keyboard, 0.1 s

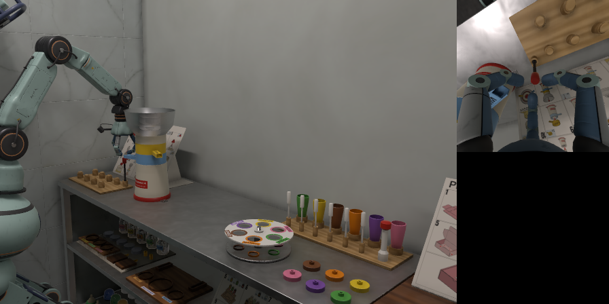R -456 411 1888, 0 100 0, 19 0 98, 32, tips 0 -24 132, 21 12 133, -21 12 132. Base. Camera 567, 0 20 98, 100 -1 0

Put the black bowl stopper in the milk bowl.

> d1 f8 w2 x1
